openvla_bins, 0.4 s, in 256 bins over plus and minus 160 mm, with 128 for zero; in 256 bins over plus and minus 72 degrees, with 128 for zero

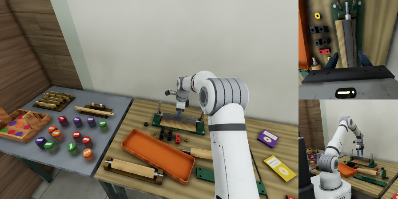R 187 91 866, 0 78 63, 24 -61 76, 65. Camera 728, 0 -77 -63

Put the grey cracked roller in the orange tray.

134 149 150 128 128 128 150
